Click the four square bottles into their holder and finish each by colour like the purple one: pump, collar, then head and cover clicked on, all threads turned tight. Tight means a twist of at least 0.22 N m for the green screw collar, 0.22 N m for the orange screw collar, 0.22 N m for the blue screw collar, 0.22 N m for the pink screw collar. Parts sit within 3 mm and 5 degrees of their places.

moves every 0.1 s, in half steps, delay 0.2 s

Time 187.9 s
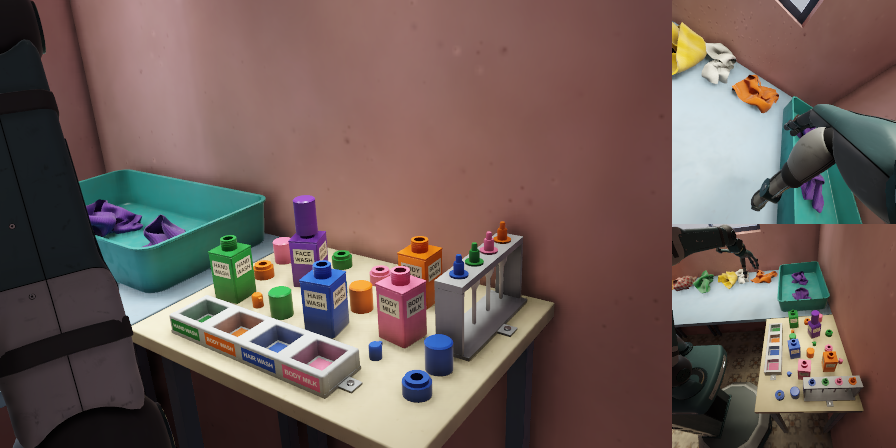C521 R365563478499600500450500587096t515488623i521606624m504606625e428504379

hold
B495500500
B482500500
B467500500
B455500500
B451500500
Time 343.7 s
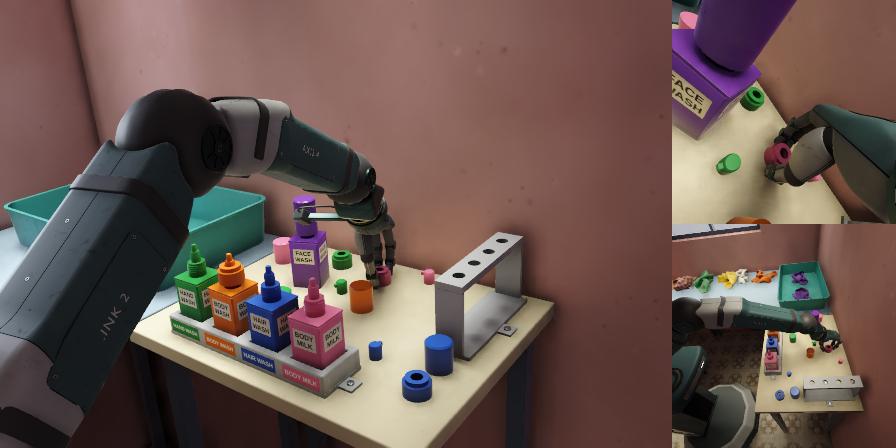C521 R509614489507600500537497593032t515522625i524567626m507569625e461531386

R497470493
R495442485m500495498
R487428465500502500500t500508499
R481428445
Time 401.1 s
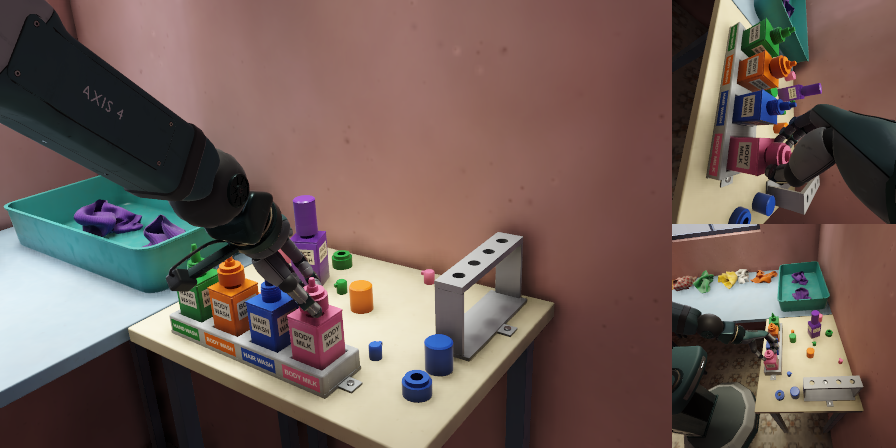C521 R484590424548588504491500600032t515522624i524569626m506569626e431495326

R512496500510572559500t501509499
R510498499518580557500
R510500495527584553500
R510502492536584547500
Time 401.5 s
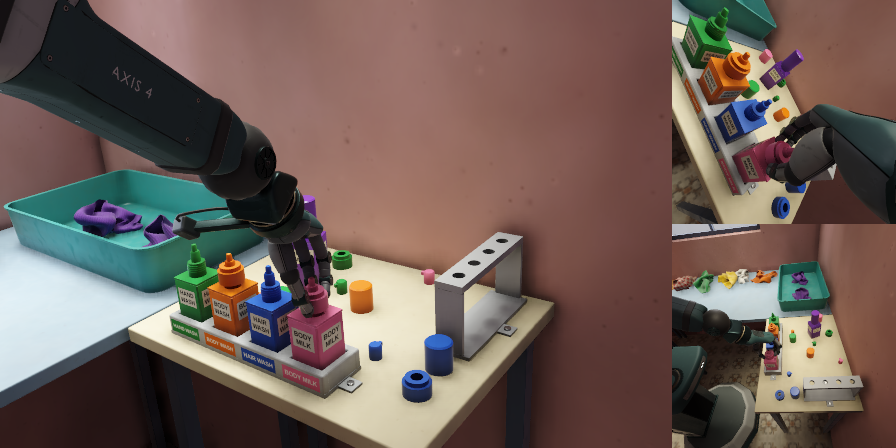C521 R485590424511599496536500593030t514524624i524569625m506569625e433495330

R507504490544580543500
R503506488555576540500
R501506487555564533500
R501504491534534517500t503509498
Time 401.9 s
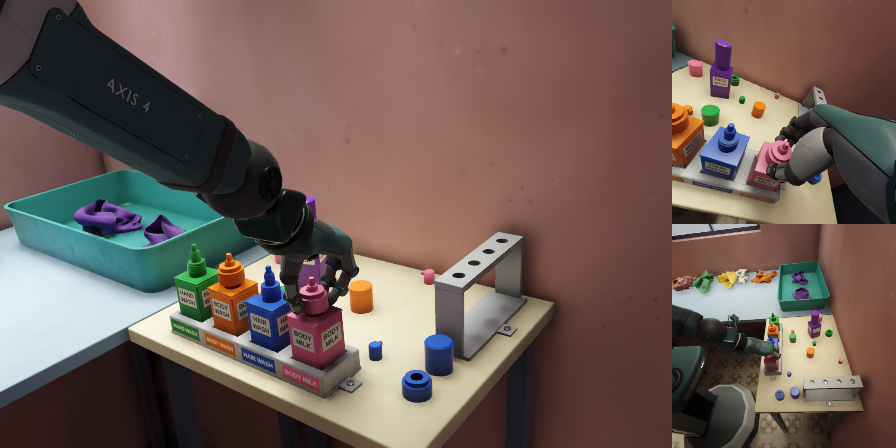C521 R485590424482594529584499555030t514524624i524569625m506569625e432495328

R501502498511510505500
hold
hold
R500500500496496500500t502506499i500497499m500497500
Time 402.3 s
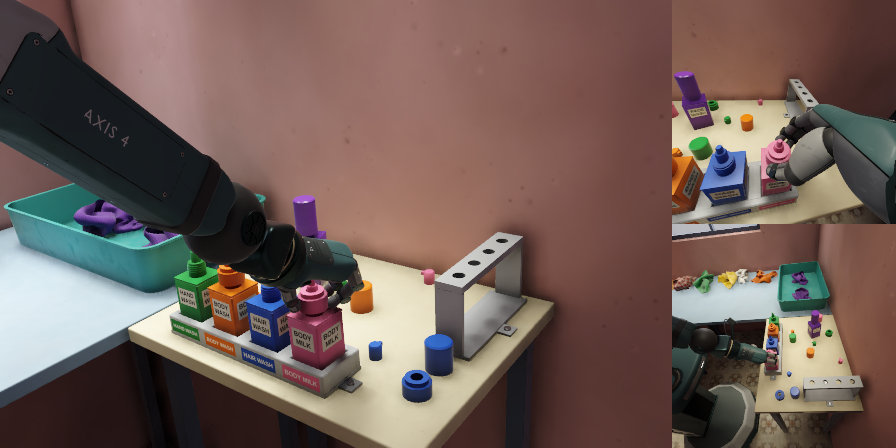C521 R485590423481584552594500534030t514524624i524570625m506569625e430495325

R501500503487488494500t500501500i500499500m500499500
R499498509467466481500t500498500i500501500m500501500
R497496512450440470500t499496500i500504500m500504500
R494496513447424461500
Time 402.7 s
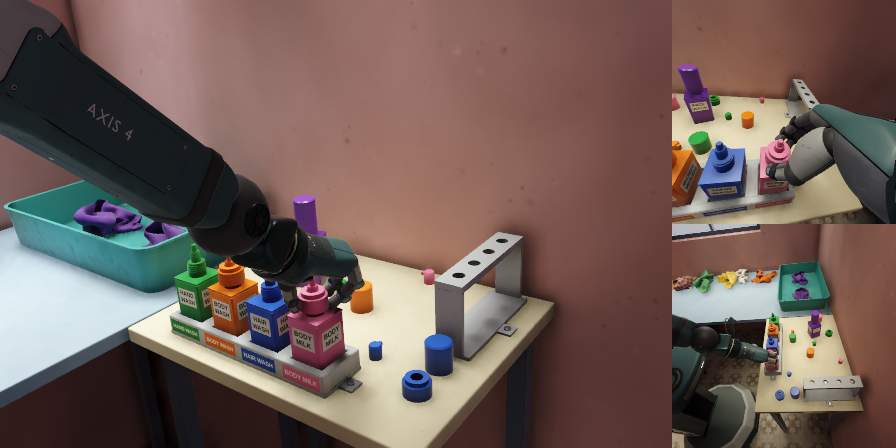C521 R486590423481588543591499541032t515523624i524570626m506569625e430495325

R493496510454418456500
R490498508465416451500t500499500
R490500505475416446500t501500500
R487502501484418440500m500501500
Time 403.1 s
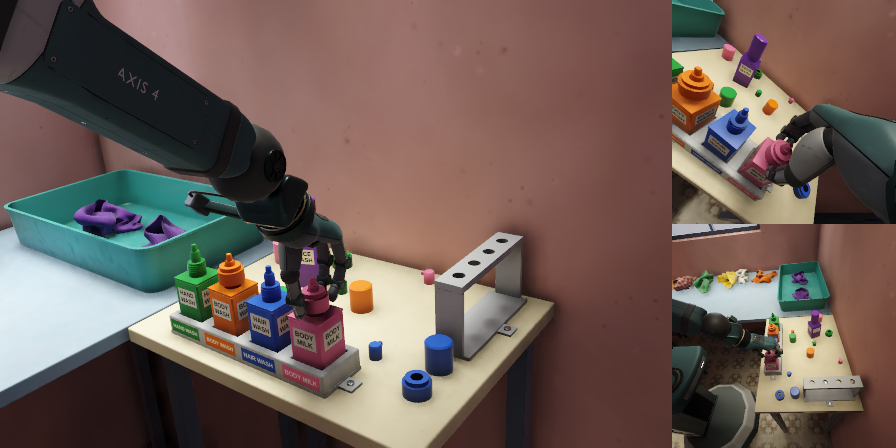C521 R485590424494600505560500580038t514520624i524574625m506573625e433495330

R487502499489426440500
R491502499494454461500
R496502500
hold
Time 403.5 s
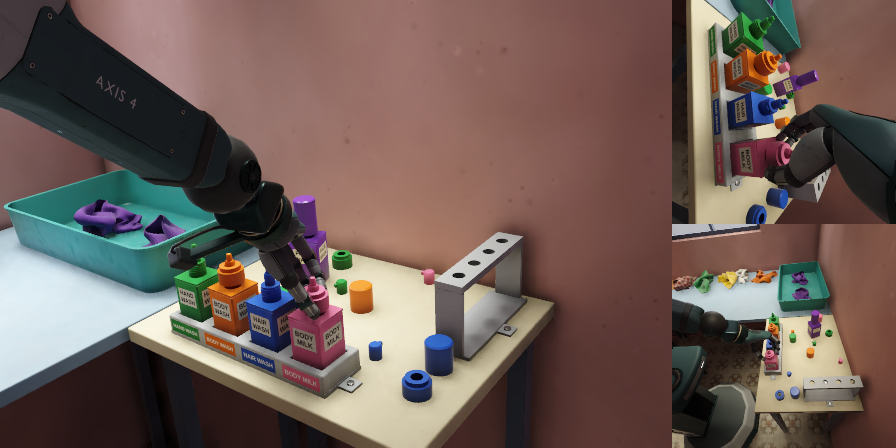C521 R485590424538593499503499600039t515520624i524574625m506574625e432495328

R500500500500500500500
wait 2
Rt500505500i500495500m500495500
R500498500499502502500
R500498500500504504500t500505500i500495500m500495500
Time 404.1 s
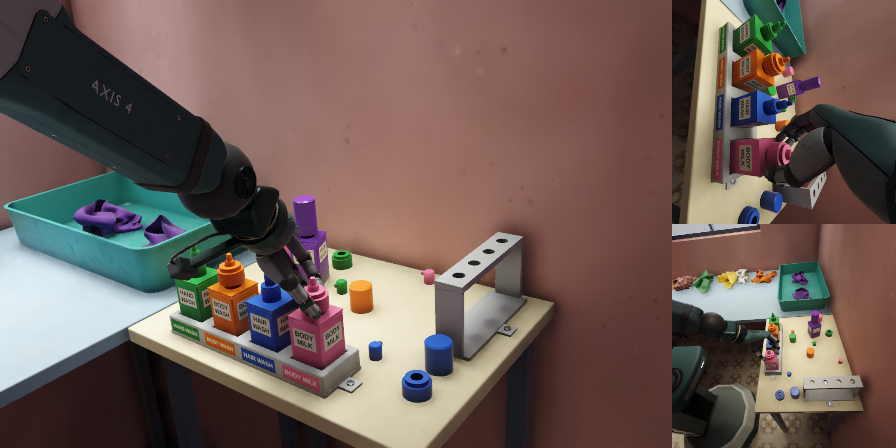C521 R485590424543590502496500600039t515520624i524574625m506574625e432495328

R500500500501506506500t500499500i500494500m500501500
R502500501501512510500t500502500i500499500m500499500
R504498500500522519500t501506499i499498499m500497499
R509498501504540534500t501508498
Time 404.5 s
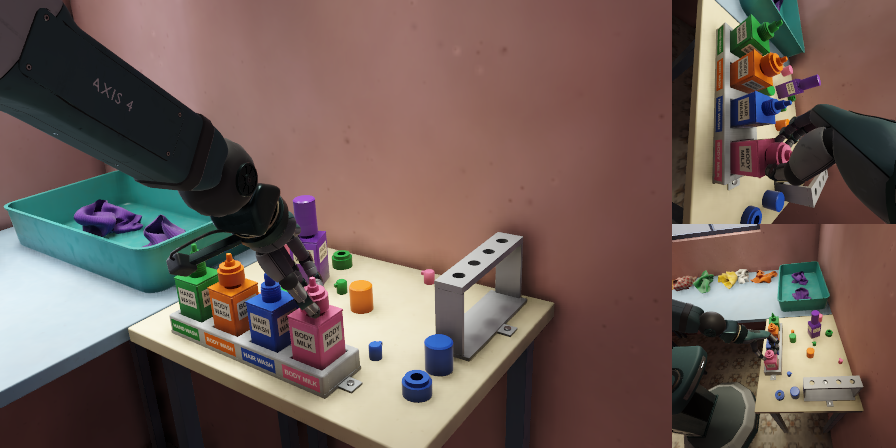C521 R484590424542591501498500600032t515523625i524569626m506570626e432495328

R509498501509554541500t501506499m500498499
R504500500505538529500m500498499
R503500499501514510500t502506499i500497499m500497499
hold
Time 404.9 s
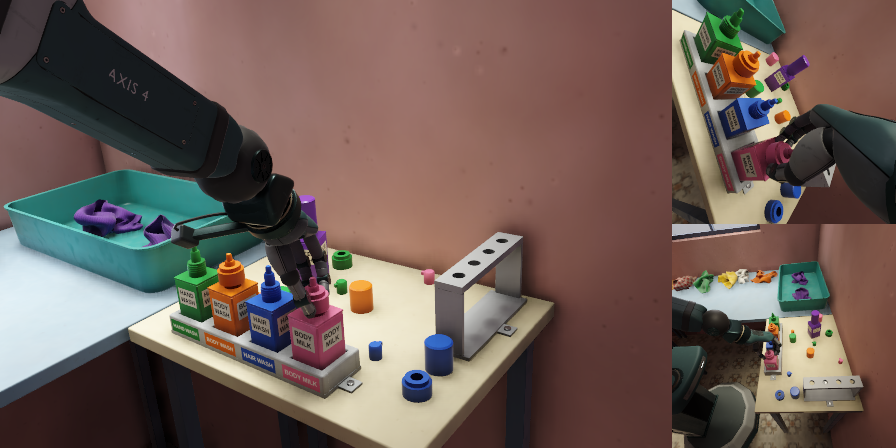C521 R485590424519598496526499597031t514524624i524569625m506570625e433495330

Rt503507499
Rt503508499i499496500
hold
Rt504511498i499494499m500494499
Rt505524492i498488496m499488496
R501500498502502501500t507538484i497481493m499481492
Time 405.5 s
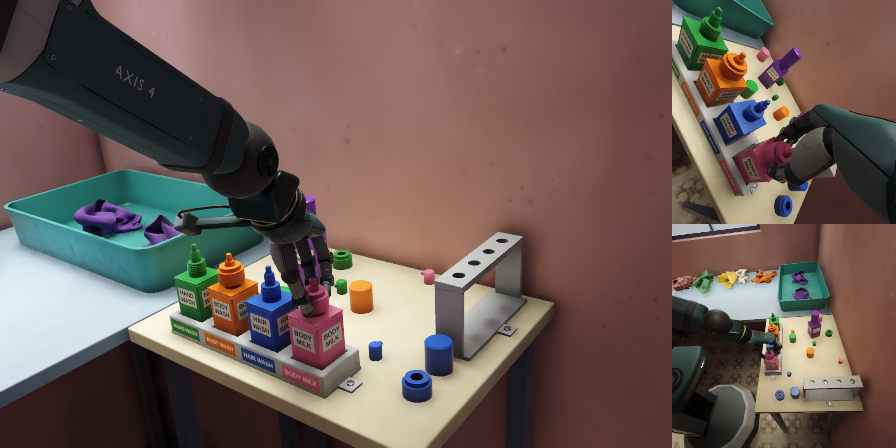C521 R485590424514599495532500595030t514524624i524569626m506570625e433495331

R503500499502508504500t507541482i497479493m499480492
R503498499503514509500t507541482i497478493m499479492
R503498499506524516500
R506498499510534521500
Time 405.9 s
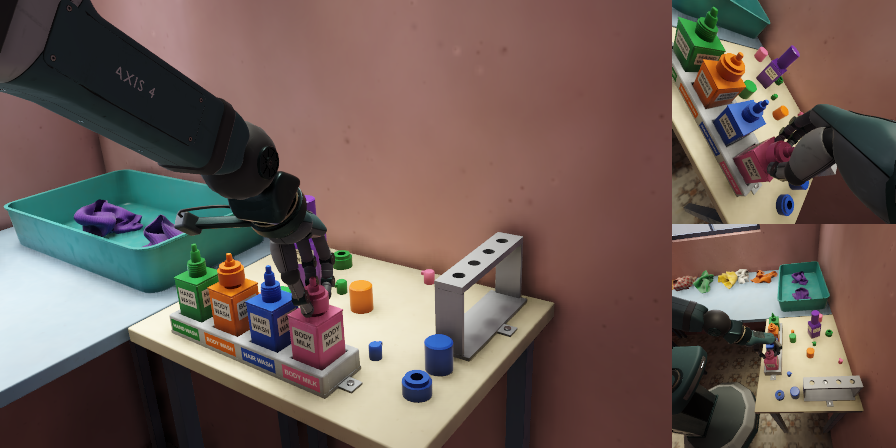C521 R485590424512599496535500594027t514526624i525568625m506569625e433495331

R507500497515542524500t508541481
R505500496517546525500
R506500494518544524500
R506500494518538521500t513541481m500479491
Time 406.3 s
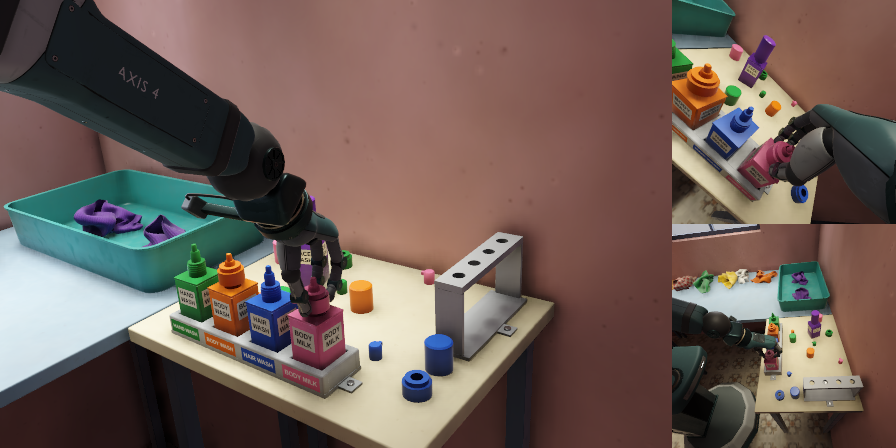C521 R485590424495600504559500581026t510526624i525566625m505569625e434495331

R503500495515528514500
R502500497511520509500t517541481
R504500498
R504500498503506502500
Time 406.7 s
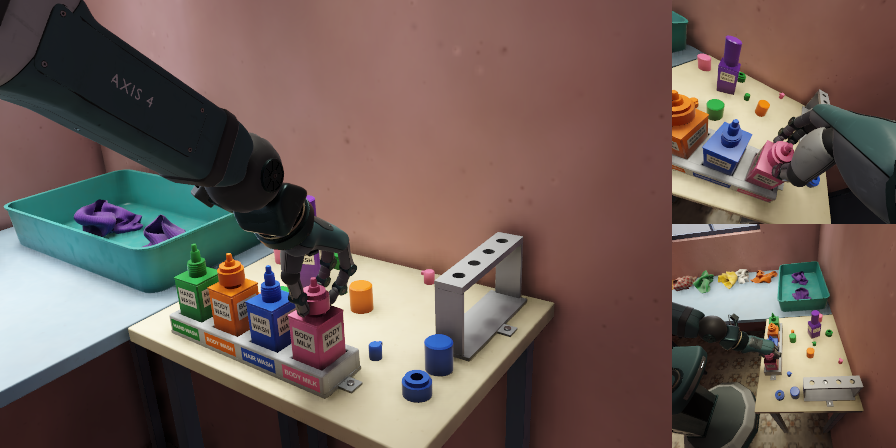C521 R485590424485597518576500565026t506527623i526566625m506570625e433495329

Rt519540481i495479492
hold
Rt520540481i495479491m499477491
hold
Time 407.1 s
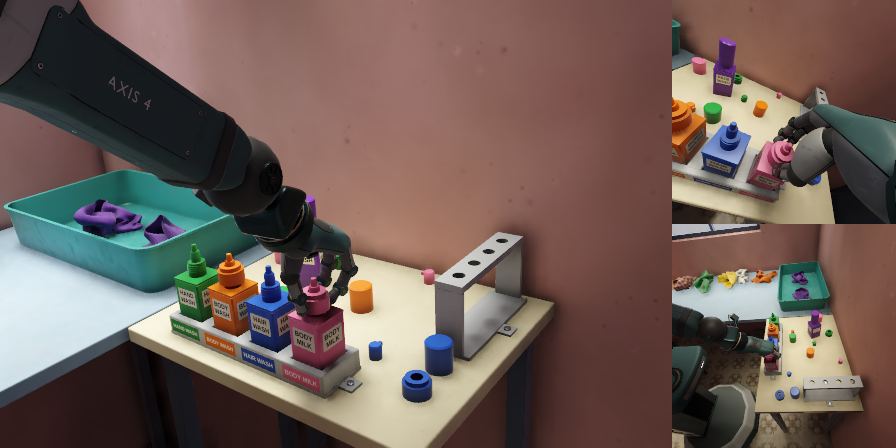C521 R485590424484597520578500563026t507527623i525566626m506570625e432495328

Rt521541480m500477491
R507500497
hold
hold
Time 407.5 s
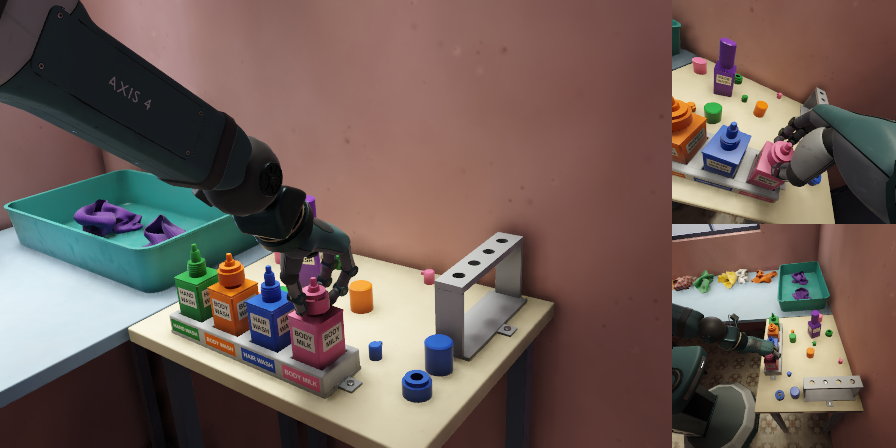C521 R485590424484597520578500563026t509527623i525567626m506570625e432495329

Rt520541480i495476491
hold
R504500498498498499500t521536484i496479492m499481493
R503500499492488495500t519529489i497483494m499485495
R503500499489482491500t515521494i498487496m499489497
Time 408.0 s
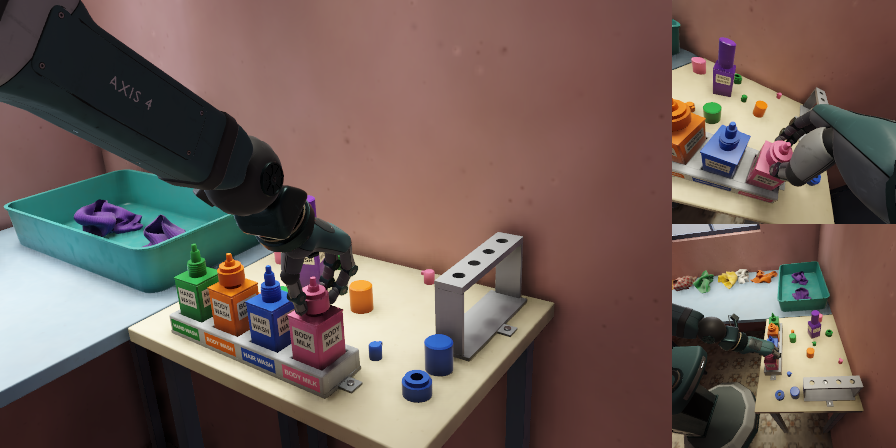C521 R485590424484597519578500563027t510526624i523568626m507569625e433495329

R503500499490482489500t512517496i498489497m498491498
R503500499491486492500t509514496i499491497m499493498
Rt507513497i499492498m499495499
Rt506511498i499493498m500496499
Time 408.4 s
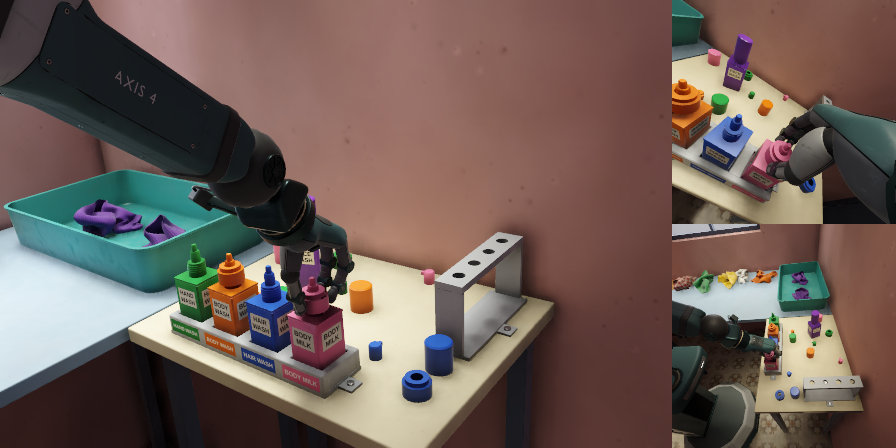C521 R485590424490599510568499573029t515524624i523569626m506568625e433495330

Rt506510498
Rt505510498i499494498m500497499
Rt503505499i499497499m500498499
Rt500501500i500500501m499500500
R501500498500500500500t500498500i500502500m500502500
Rt500496500i500504500m500504500
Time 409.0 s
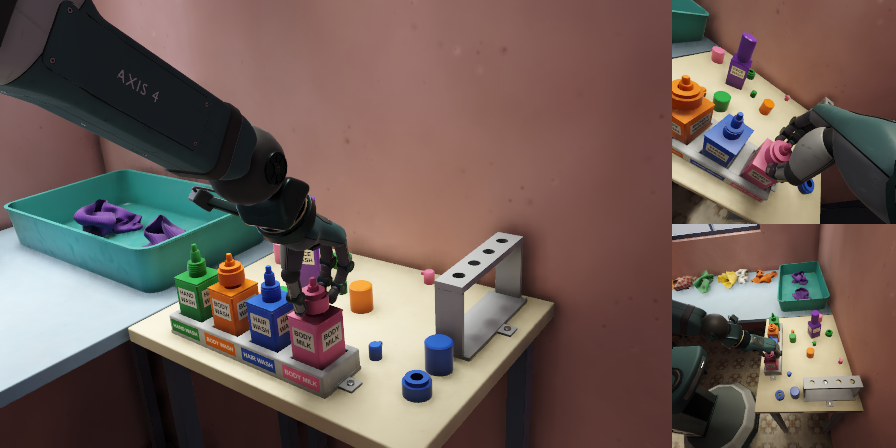C521 R485590424490599509567500574030t515524624i524569625m506569625e433495330

Rt501490500i500510499m500511500
Rt501489500i500511500m500511500
Rt501493500i500507500m501507500
Rt500497500
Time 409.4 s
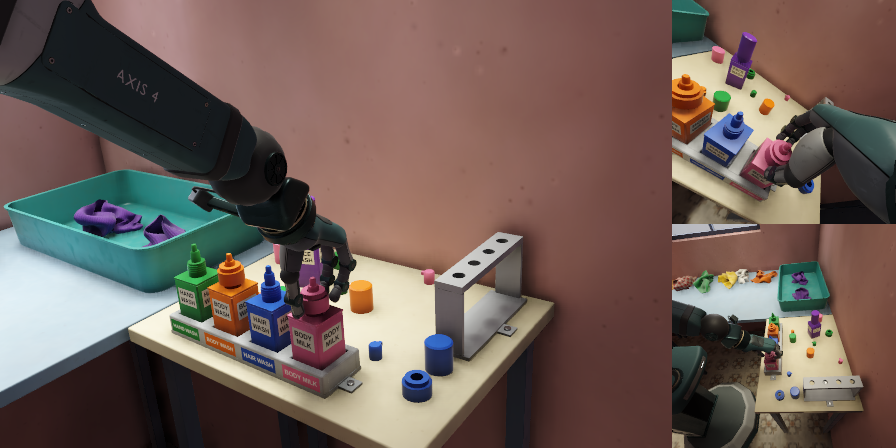C521 R486590424490599509567500574045t515517625i524577625m505577625e433495330

hold
hold
R503484499
R506460499502502501500
R514452493502510504500
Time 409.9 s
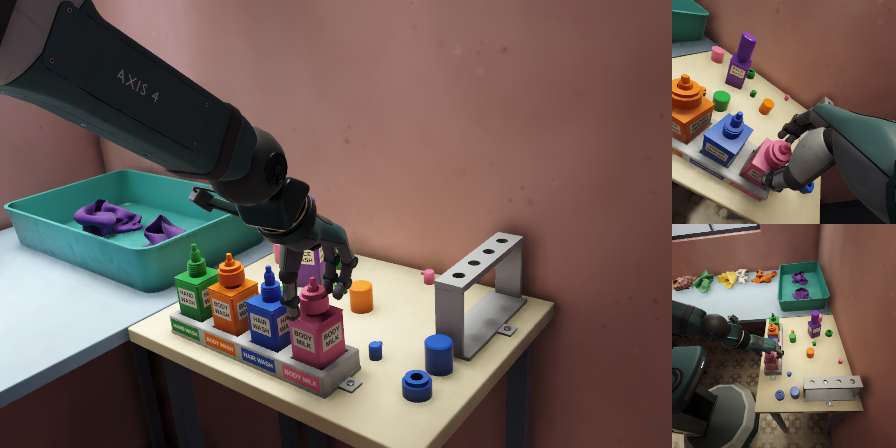C521 R486590424490599509567500574054t515512625i524581626m506581625e433495330

R532462483506520506500
R550490475511532509500
R563526469513540513500
R569552466513542513500
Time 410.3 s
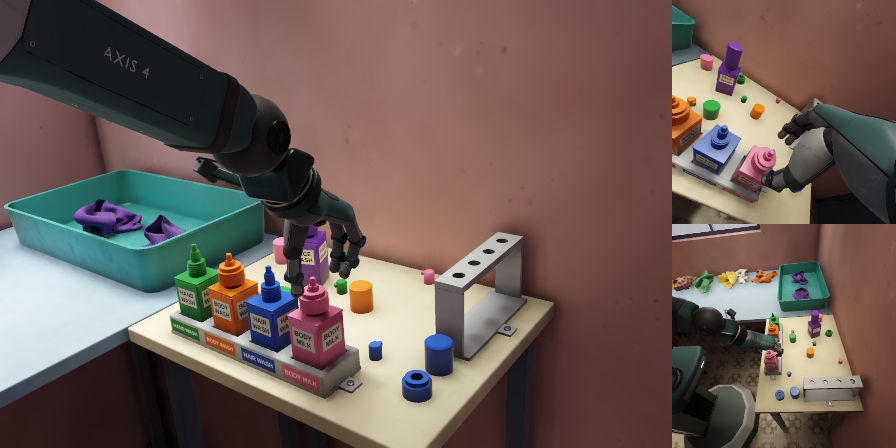C521 R489581422489599512573500569055t515512625i524581626m506581625e431495326

R570562465514542511500
R567566462515540510500
R563568465515538510500
R554566471512530508500
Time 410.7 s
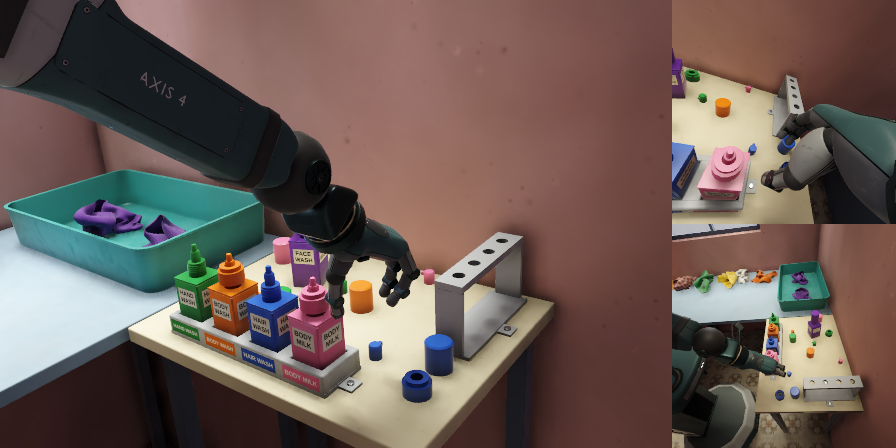C521 R503590416485595526590502543055t515512625i524581626m506581625e435495330

R540558478509522504500
R524546485506514502500
R513528491
R506514494
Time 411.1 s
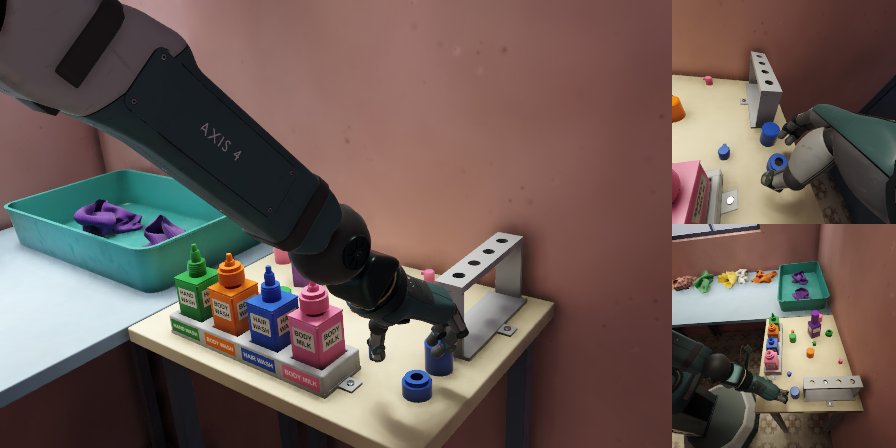C521 R513604411487591538597505522055t515512625i524581626m506581625e444497337

R502506497
hold
hold
hold
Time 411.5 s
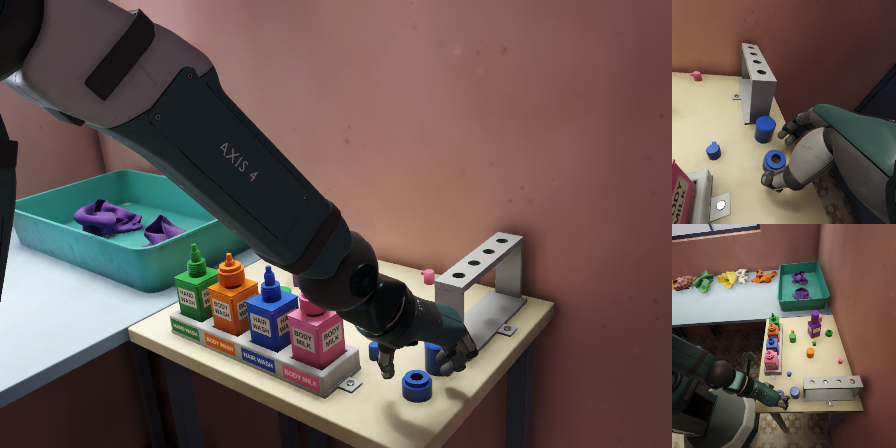C521 R515608410488591540598505519055t515512625i524581626m506581625e447498339

hold
hold
R497500501
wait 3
R499512502t500506500i500495500m500495500
R499524502
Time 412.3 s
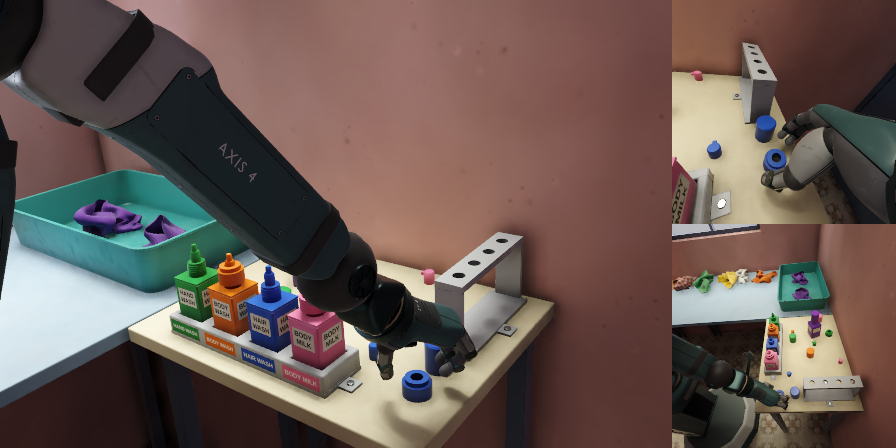C521 R515608410488591540598505519055t515512625i524581626m506581625e447498339

R499528502i500495500m500495500
R499522502500500500500t500504500i500495500m500495500
R499512502t500504500i500494500m500495500
R500504500t500504500i500494500m500495500
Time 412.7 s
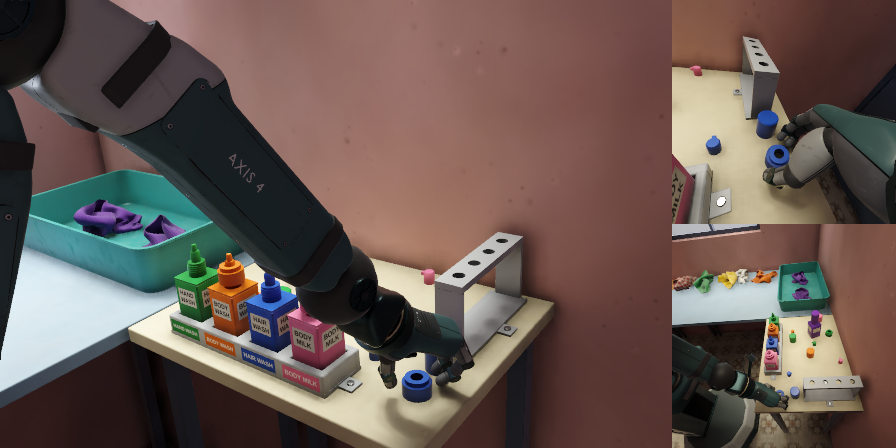C521 R515612411488591540598505520045t515517625i524577626m506576625e449499341

Rt500505500i500494500m500496501
Rt500505500i500494500m500496500
Rt500505500i500494500m500495500
Rt500502499i500498499m500499499
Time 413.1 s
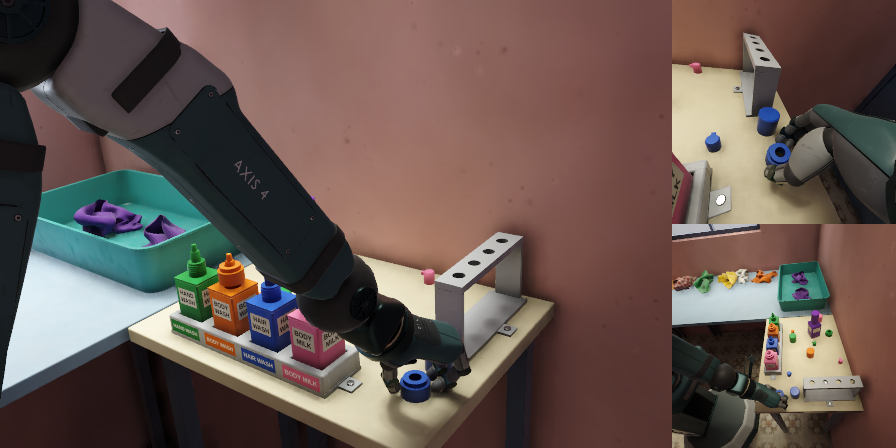C521 R515613411488591540598505520034t515521625i524569626m507571625e450499342

Rt500507498i499498499m500498499
Rt501511498i499496499m499497499
Rt501509498i499496499
R500496500
R500470500t501509499i499495499m500496499
